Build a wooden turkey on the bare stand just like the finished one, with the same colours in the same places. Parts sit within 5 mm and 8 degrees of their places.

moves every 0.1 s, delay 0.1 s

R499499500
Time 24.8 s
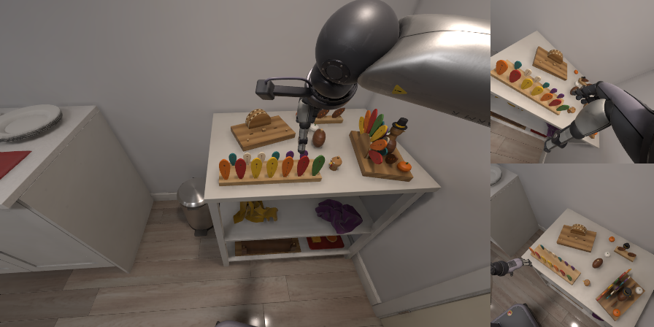C546 R527556329500600500519500598081t513490603i518589604m503590605r489590602e576520252 E511546

R499497500
R499490500e500491500
R499483500e500483500
R498480499e500478500
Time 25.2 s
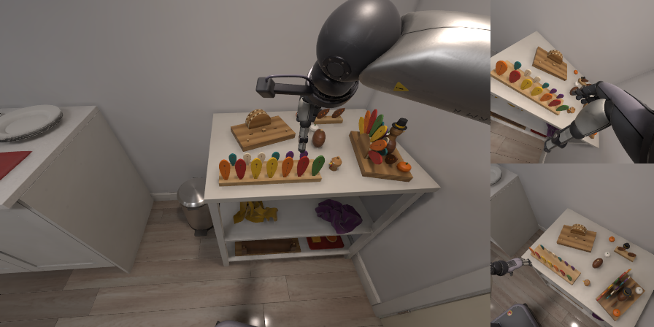C546 R527555329499600500519500598081t513490603i518589604m503590605r489590602e576521252 E511546

R498485499e500483500
hold
hold
hold
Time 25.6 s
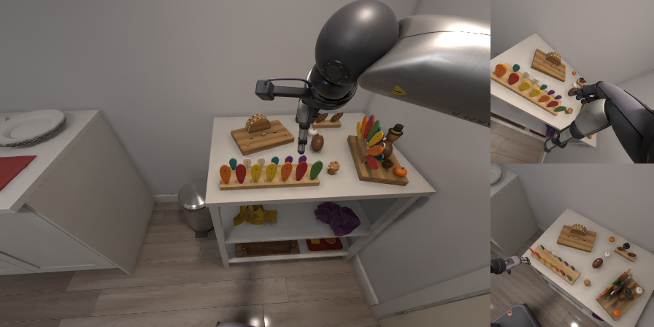C546 R527556329500600500519500598081t513490603i518589604m503590605r489590602e576520252 E511546

hold
R499499500 B501497504
B502491512
B504483522
B506476531
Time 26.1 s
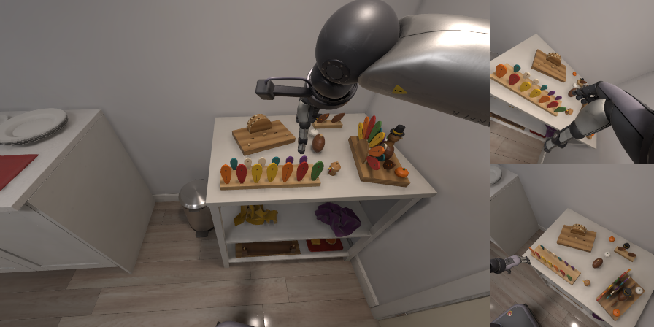C546 R527556329500600500519500598081t513490603i518589604m503590605r489590602e577520253 E511546

B508469539
B510463548
B512457556
B513452563
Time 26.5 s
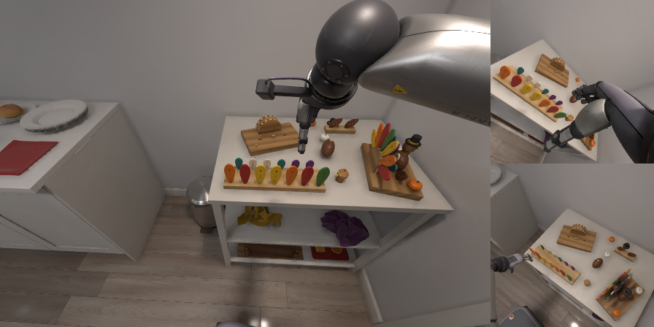C546 R527556329500600500519500598081t513490603i518589604m503590605r489590602e578520254 E511546

B515447568
B517444573
B518441577
B518439581
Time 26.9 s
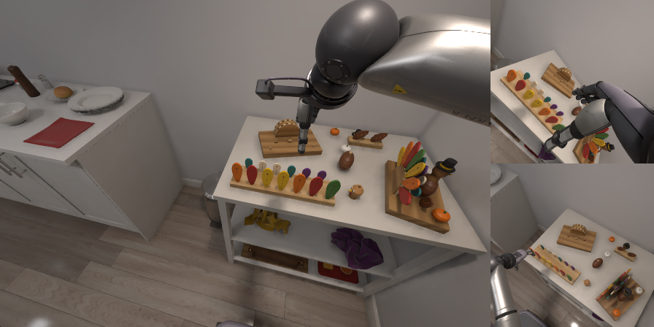C546 R527556329500600500519500598081t513490603i518589604m503590605r489590602e576520253 E511546

B519437583
B520436584
B519436584
B519437582
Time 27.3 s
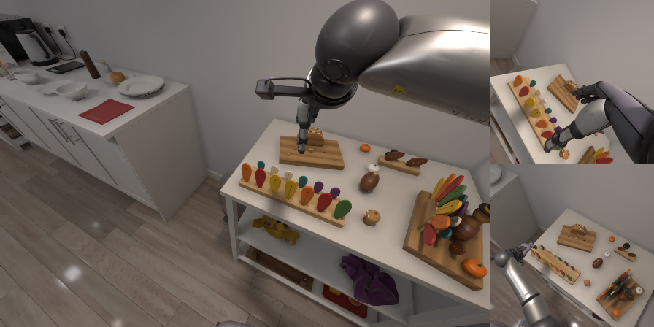C546 R527556329500600500519500598081t513490603i518589604m503590605r489590602e576520253 E511546

B518439580
B518442576
B516446572
B515450566
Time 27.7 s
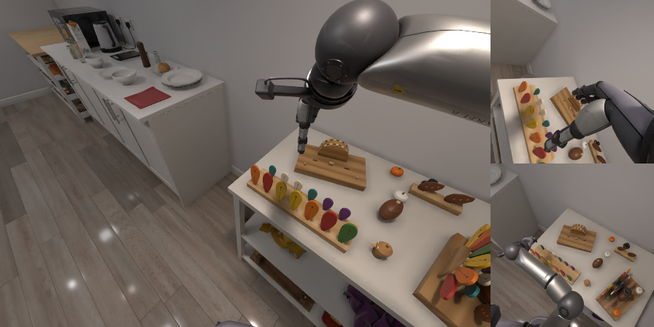C546 R526556329499600500519500598081t513490603i518589604m503590605r489590602e575520253 E511546

B513454560
B511459553
B509465546
B507472537
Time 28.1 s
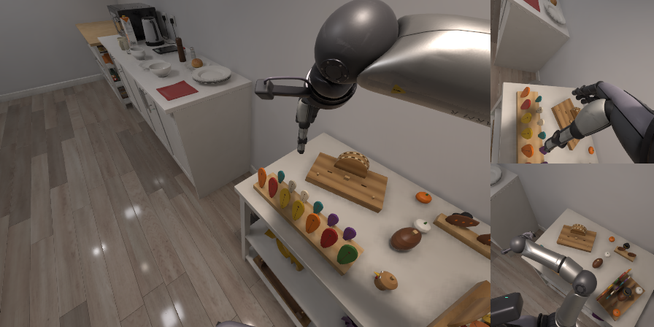C546 R526556329499600500519500598081t513490603i518589604m503590605r489590602e575520252 E511546

B505479528
B503486518
B502493509
hold
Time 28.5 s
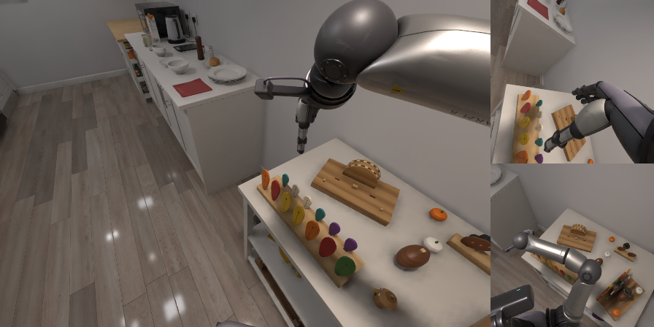C546 R526556329499600500519500598081t513490603i518589604m503590605r489590602e575520252 E511546

hold
hold
hold
hold
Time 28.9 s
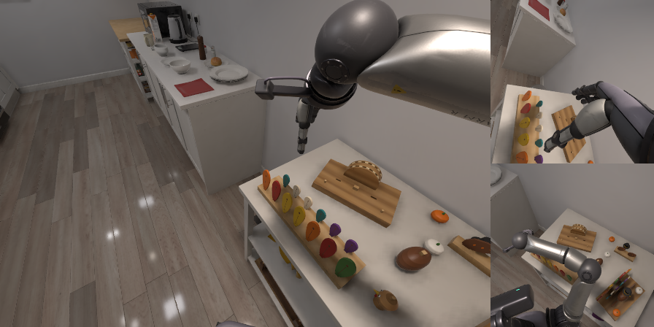C546 R527556329500600500519500598081t513490603i518589604m503590605r489590602e576520252 E511546

hold
hold
hold
E488499
E462497
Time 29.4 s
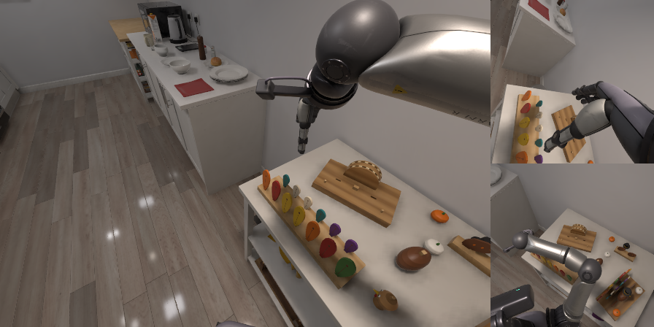C546 R527556329500600500519500598081t513490603i518589604m503590605r489590602e576520252 E511546

E429494
E401492
E389491
E397492
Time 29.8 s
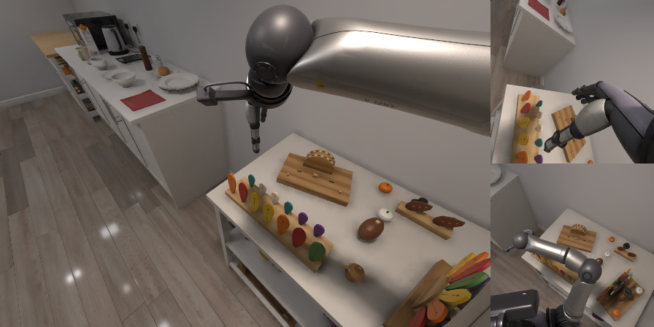C545 R503556332500600500496500600081t513490603i518589604m503590605r489590602e569520269 E498545

E424494
hold
hold
hold
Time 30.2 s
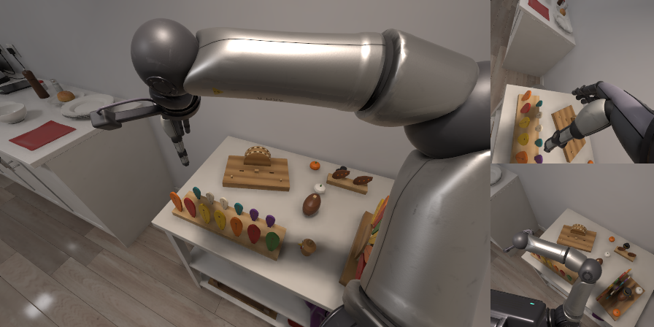C543 R465557327500600500460500592081t513490603i518589604m503590605r489590602e550521292 E476543

hold
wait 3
R508506502500505500500
R517512505501511500500
R526518508501517500500
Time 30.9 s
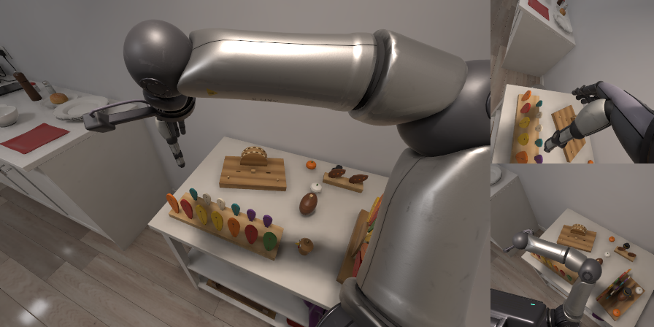C543 R465557326500600500460500592081t513490603i518589604m503590605r489590602e549521292 E476543

R530519508501520500500e517509503
R531520509501522500500e516510504
R530520509501523500500e513509504
R528519509502523500500e510509505
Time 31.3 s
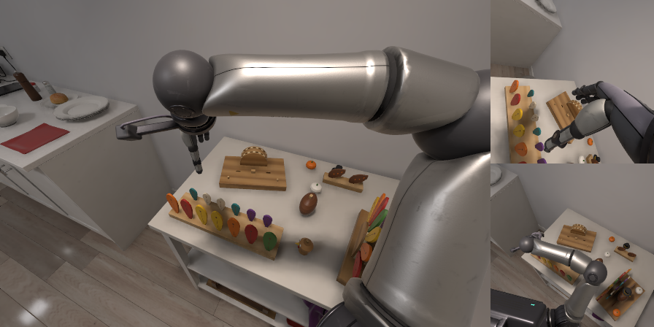C543 R475564330499600501481499598081t513490603i518589604m503590605r489590602e555523293 E476543

R527517507502523500500e508509506
R526517507501523500500
R525516507501523499500
R524516507501523499500
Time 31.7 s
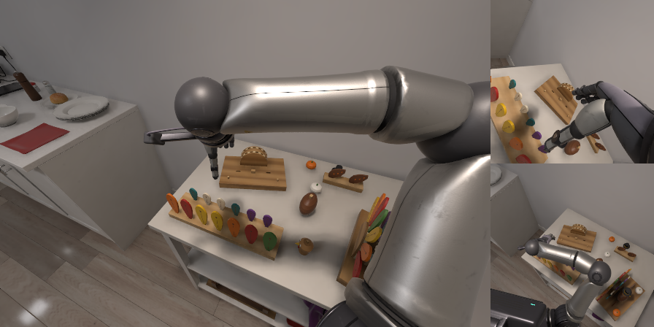C543 R484570332499600502506498600081t513490603i518589604m503590605r489590602e558526294 E476543

R523515507501523499500
R522515507501523499500
R522515507501523499500
R522515507502523499500
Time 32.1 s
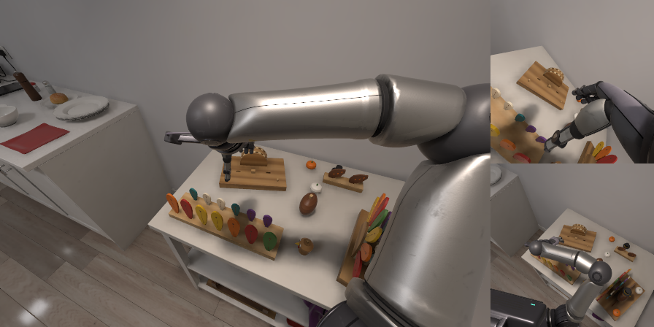C543 R494576336501600503537497593081t513490603i518589604m503590605r489590602e559526295 E476543

R522514506502523499500
R521514506501523499500
R521514506501523499500
R521514507501523499500e495499502
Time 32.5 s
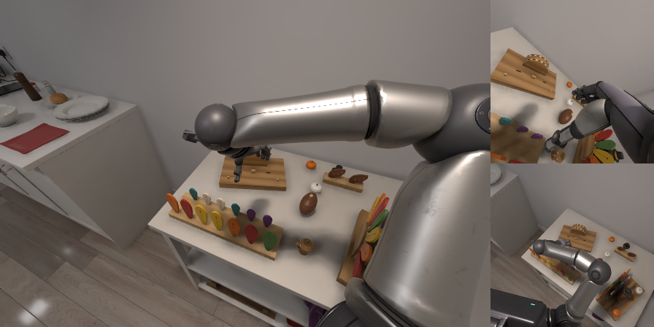C543 R502582338503600504561495579081t513490603i518589604m503590605r489590602e558527295 E476543

R521513506501523499500
R521513506501523499500
R521513506501523499500
R521514506500523499500
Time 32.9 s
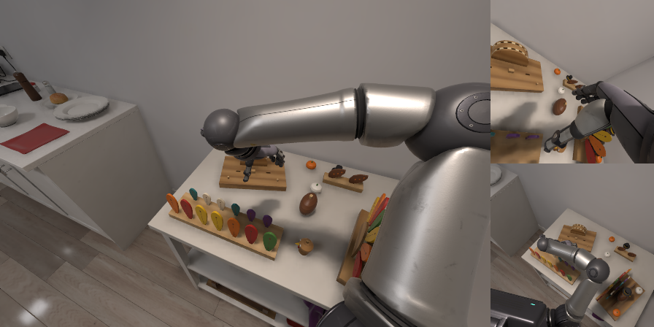C543 R509586340505600504579494561081t513490603i518589604m503590605r489590602e556527296 E476543

R521514506500523499500
R521514506500523498500
R521514506501522498500
R521515506500522498500e493501505
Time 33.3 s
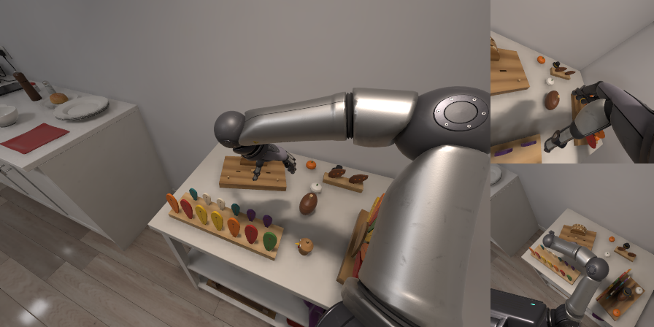C543 R518592343507600503594492533081t513490603i518589604m503590605r489590602e555529299 E476543

R521515507500523499500e492500504
R522515507500523499500e491500504
R522515507501523499500e494504505
R523515507500523498500e497507507
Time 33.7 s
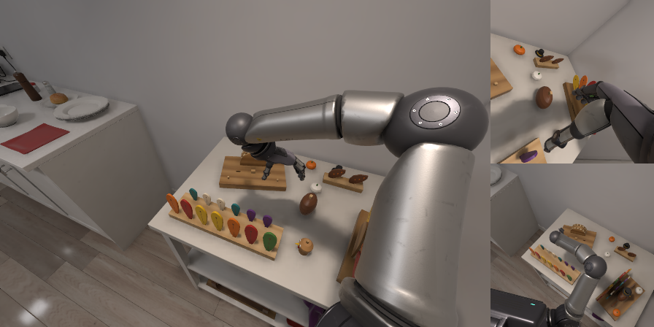C543 R526598346509600500599491506081t513490603i518589604m503590605r489590602e553530301 E476543

R523515507500523499500e494506507
R524516507500523499500e492505508
R524517508500523499500
R524518507500523498500
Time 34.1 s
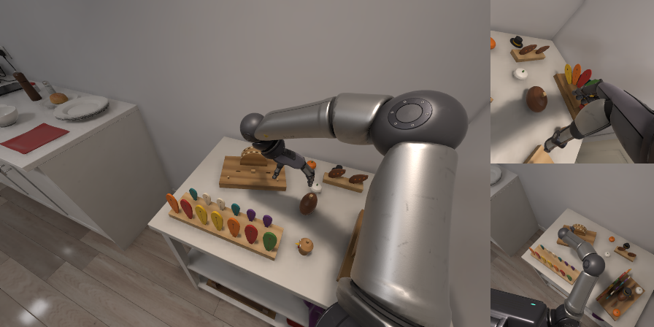C543 R534603348510599497597489478081t513490603i518589604m503590605r489590602e551531303 E476543

R525519508500522499500
R527521508500522499500
R528522508500523499500
R529525508499523499500
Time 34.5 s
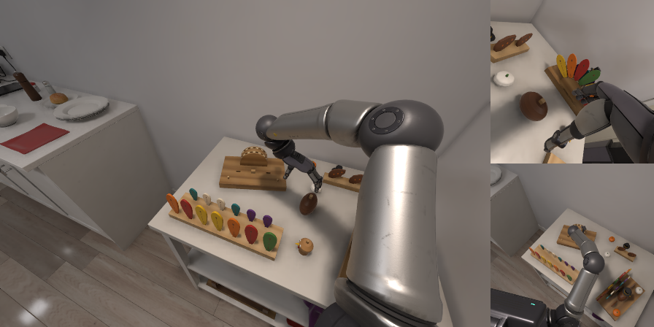C543 R543610351510599494587488452081t513490603i518589604m503590605r489590602e551537307 E476543

R528527508499521499500
R521529506499516499500
R512527503500511499500
R504518501
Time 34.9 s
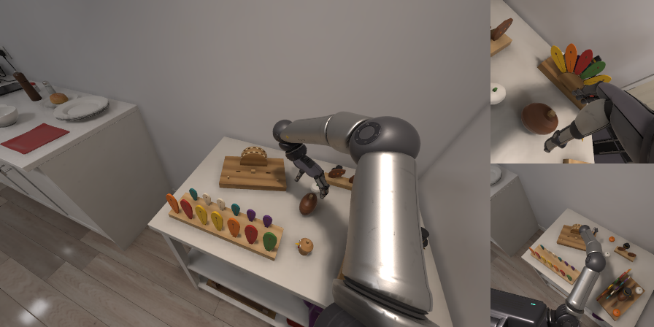C543 R552619354510599490573486433081t513490603i518589604m503590605r489590602e552546312 E476543

hold
hold
hold
hold
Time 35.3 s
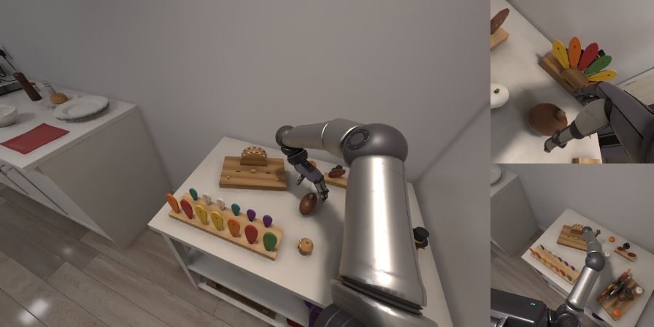C543 R554625355510599490568486428081t513490603i518589604m503590605r489590602e552549313 E476543

hold
hold
R498498498
hold
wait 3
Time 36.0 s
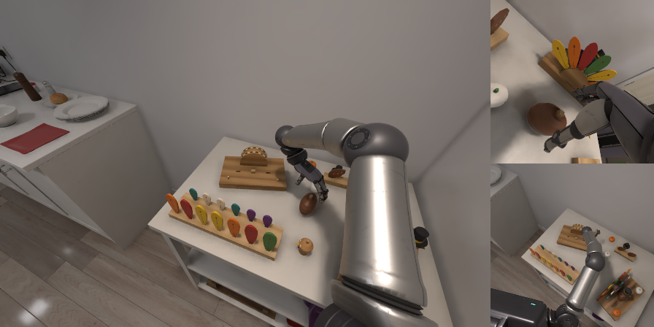C543 R554625354510599490568486428081t513490603i518589604m503590605r489590602e552549313 E476543

R499511500500499500500
R497523500
R497533500
R498535500500499500500
R499530499
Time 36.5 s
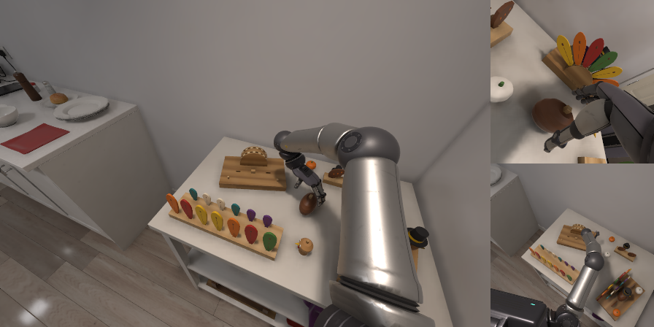C543 R553629355510599490569486429081t513490603i518589604m503590605r489590602e550552315 E476543

R500522499
hold
R500504499
hold
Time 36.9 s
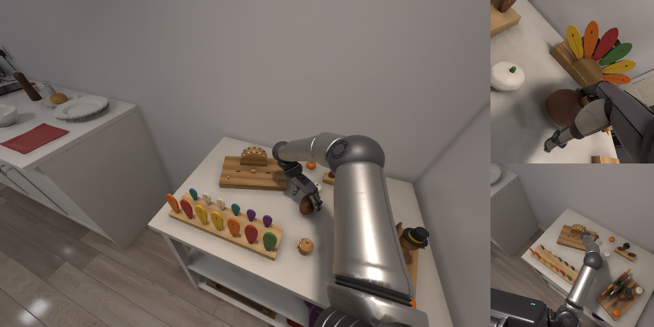C543 R553640355510599490570486430081t513490603i518589604m503590605r489590602e549557317 E476543

hold
hold
R499499499t500513501i500499500m500488500r500492501
Rt499521502i500496501m500484501r500489502
Rt500534501i500495501m500485500r500489501
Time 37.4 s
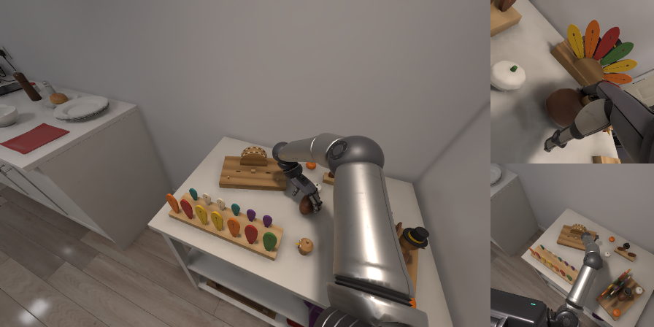C543 R553640355510599490570486430081t513493604i518589604m503587605r489588602e549558317 E476543

Rt501535497i500493501m500502499r500492500
Rt502531496i500494501m500495499r500494499
Rt503534490i500494501m500487499r500495499
Rt501535488i500493501m501483499r500492499
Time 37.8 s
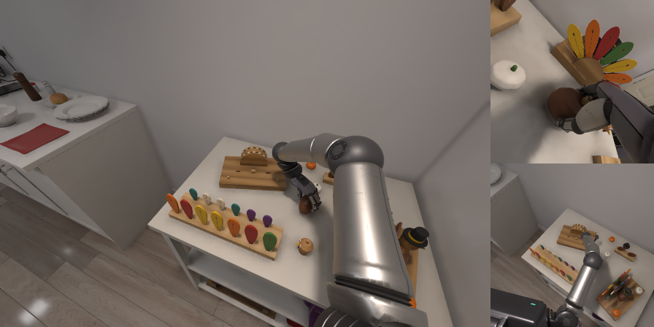C543 R553640355510599490570486430048t514522606i518582606m503582605r489580603e549558317 E476543

Rt498534488i500492501
Rt495533487
Rt494533487r501492500
Rt494534486
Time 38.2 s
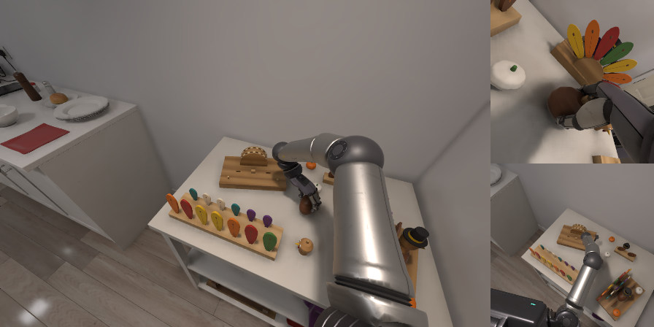C543 R553640355510599490570486430046t514524607i518582605m502582605r488580602e549558317 E476543

hold
hold
R499490499500498500500
R497481501501495500500
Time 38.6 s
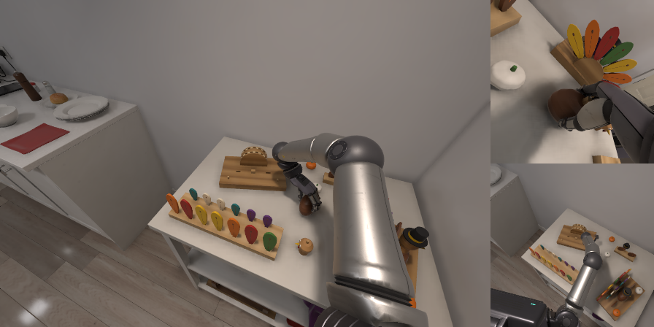C543 R553640355510599490570486430046t508524606i518581606m502583605r488582601e549558317 E476543

R491475504501489500500
R485476508501483500500
R480481510500478500500
R479485512500477500500
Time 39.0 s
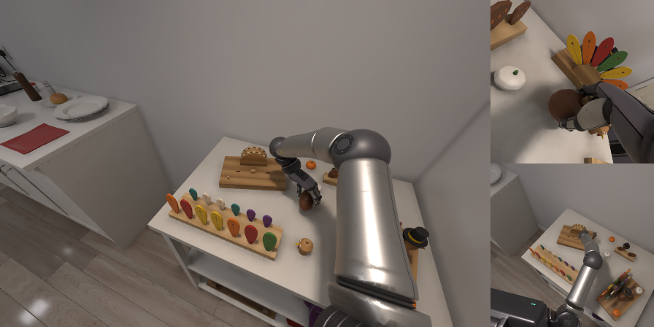C543 R551634356511599492577487438046t507523606i518581606m502583605r488582601e548553315 E476543

R480488512500476500500
R481489511500477501500
R482490510500476501500
R482492510501477501500
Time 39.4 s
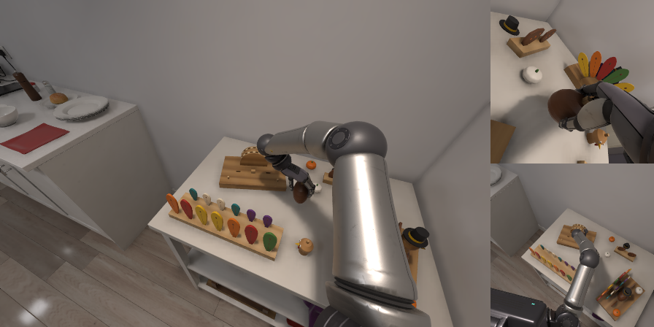C543 R544629361512599495592487462046t507523606i518581606m502583605r488582601e545549315 E476543

R483492510501476500500
R483493510501477500500
R483493509500476500500
R483493509500477501500
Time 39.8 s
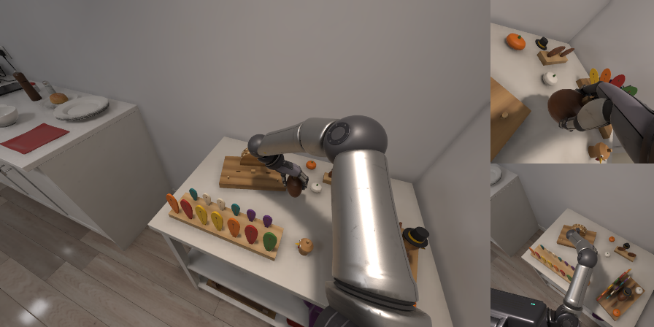C543 R538627365512599499599488490046t507523606i518581606m502583605r488582601e543546314 E476543

R483494509500477501500e496490495
R484494509500477501500
R484494509500476500500
R484494509500476500500
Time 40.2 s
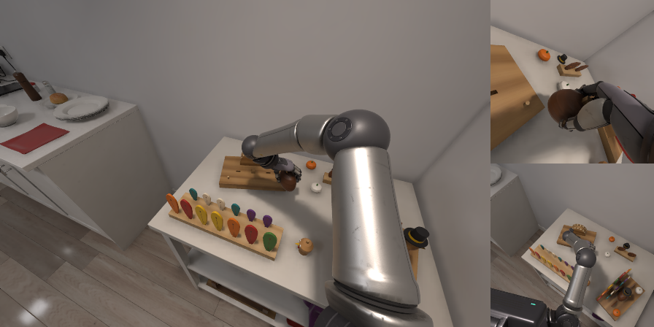C543 R532625369511599502598489518046t507523606i518581606m502583605r488582601e541542312 E476543

R484494509500476500500
R484495509500477501500
R484495509500477501500
R483495509500477501500
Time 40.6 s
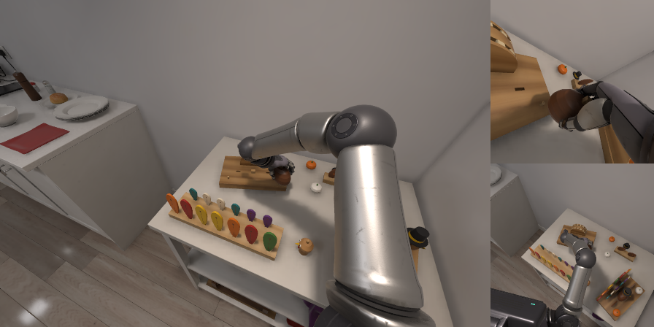C543 R527624373510599505588489546046t507523606i518581606m502583605r488582601e542540311 E476543

R483495510500476500500
R483496510500476500500
R482496510500477500500
R482496511500477501500
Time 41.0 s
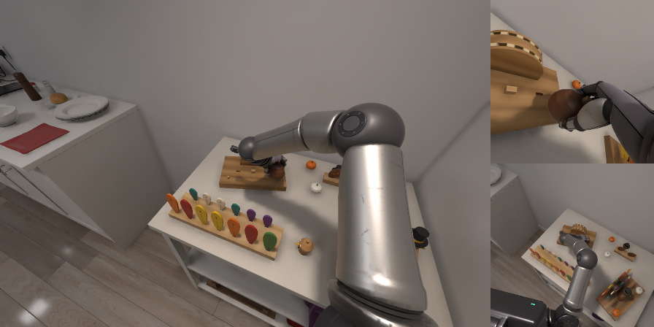C543 R522623376508599507574490566046t507523606i518581606m502583605r488582601e543539310 E476543

R481496511500477501500
R481497512500476501500
R480498512499476500500
R479500513499477500500
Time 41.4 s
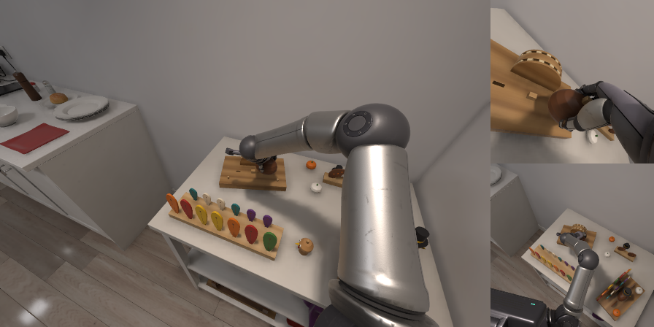C543 R514622381504600508549491587046t507523606i518581606m502583605r488582601e545539310 E476543

R478503513500478500500
R479507513500479500500
R485514509500485500500
R492517504500491500500
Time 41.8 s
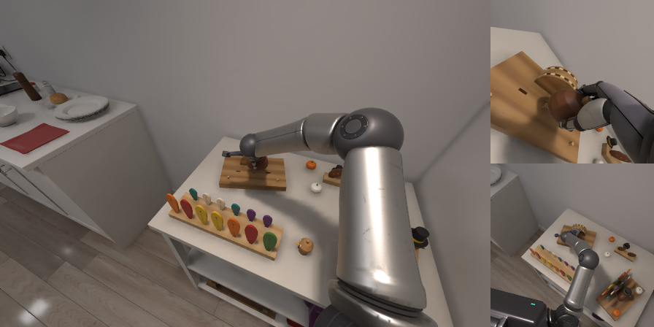C543 R508623385502600508527492596046t507523606i518581606m502583605r488582601e545542311 E476543

R497513500
R499506499
hold
hold
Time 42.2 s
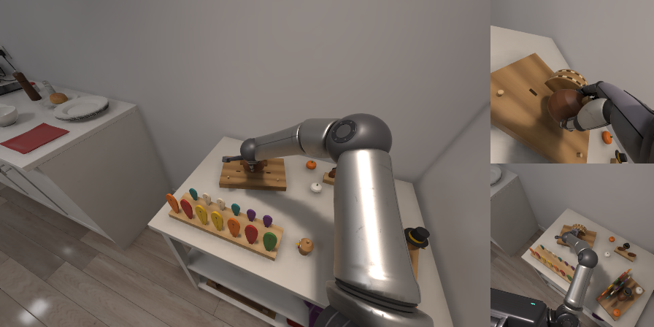C543 R505628387502600508516492598046t507523606i518581606m502583605r488582601e543545313 E476543

hold
R500499501499501503500
R501499504498502506500
R501500506497503508500
R501500507497503508500
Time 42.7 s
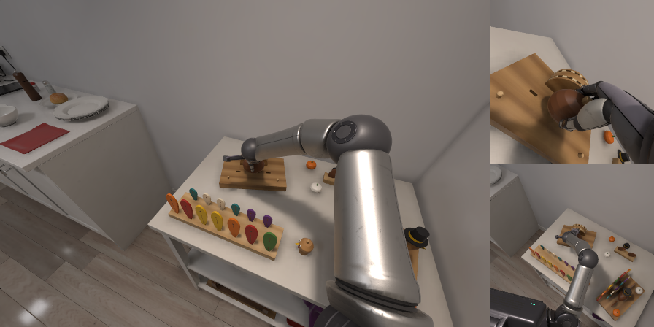C543 R505629388499600507517494598046t507523606i518581606m502583605r488582601e544546314 E476543

R500501504
R500502501
R499503500
R499505500
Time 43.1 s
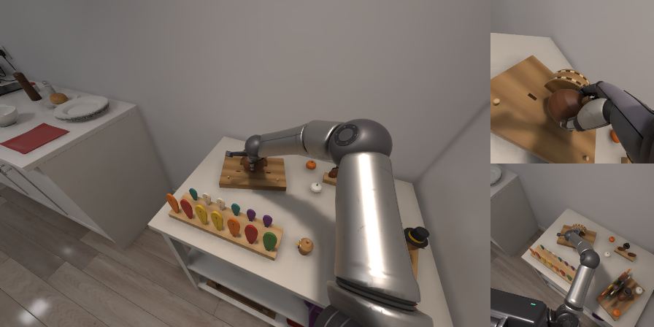C543 R505629390492600504520498598046t507523606i518581606m502583605r488582601e546548314 E476543

R499509499
R500512499
R500512499t507533488
Rt509532488
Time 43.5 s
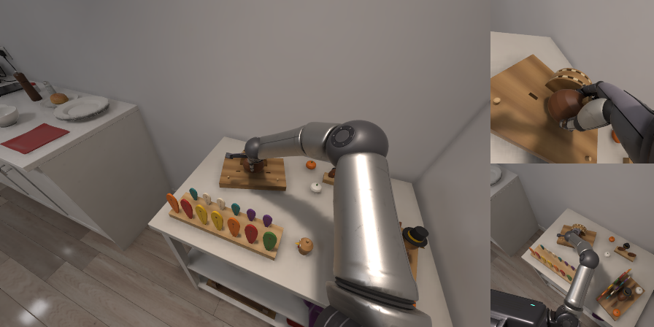C543 R505632390492600505520497598046t507524606i518581606m502583605r488582601e545549315 E476543

Rt509532488
hold
Rt505531488
Rt503531488
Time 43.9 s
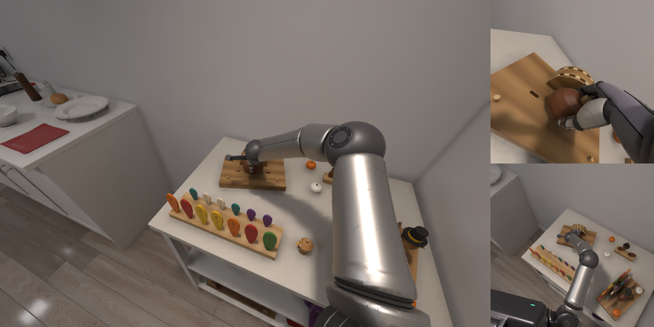C543 R505633390492600506520496598046t511524606i519581606m503583605r489582601e544549316 E476543

R500502500498499501500
R500503500
R501504500498498502500
R501504500497498502500
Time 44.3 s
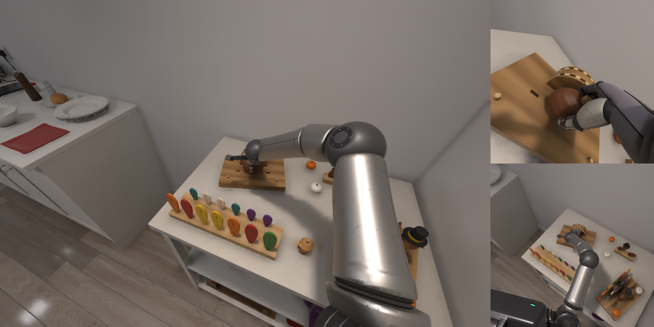C543 R505633391492600505518496598046t512524606i519581606m503583605r489581601e545549316 E476543

R501504500497498501500
hold
hold
hold
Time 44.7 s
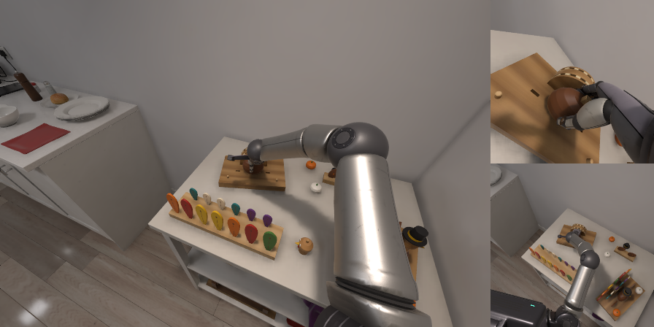C543 R505633391491599505516497599046t513524606i519582606m503583605r489581601e546550316 E476543

R500498499498500501500
R500492499499500500500
R499486499
R499482498500500500500
R498483498
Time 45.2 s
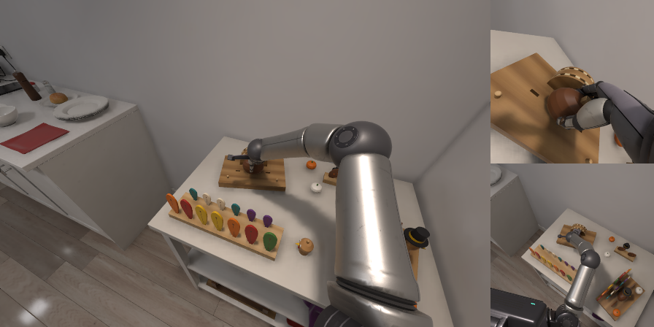C543 R506632390491599505516497599046t513524607i519581606m503582605r489581602e546549314 E476543

R499489498501500500500
Rt501531488
Rt499531488
Rt498531488
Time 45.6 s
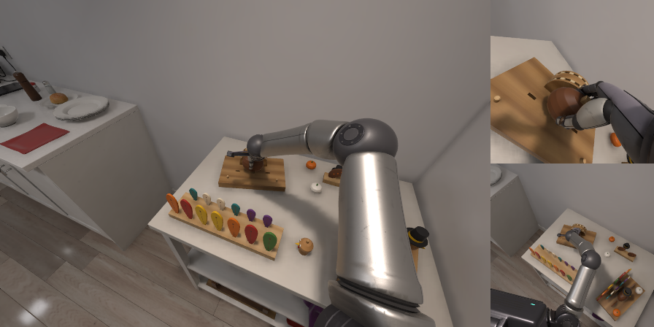C543 R505628390491599505516496599046t514524607i518581606m502582605r488580602e547547314 E476543

Rt496532487
R500499500499496498500t495532487
R500500501497493497500t495533487
R500502501
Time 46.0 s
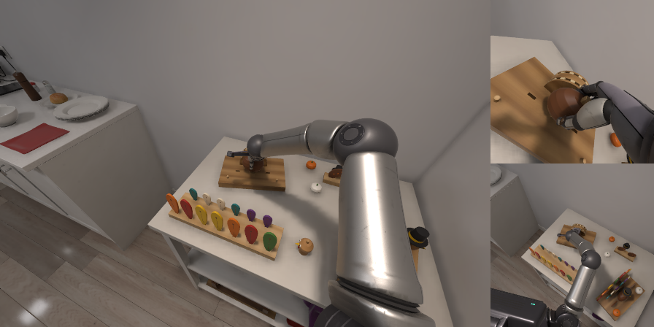C543 R505628390491600505515497599046t512524606i518581606m502582605r488581602e547547314 E476543

R500503501
R499505501t504533488
R499507501t506533488
R499510501t506533488
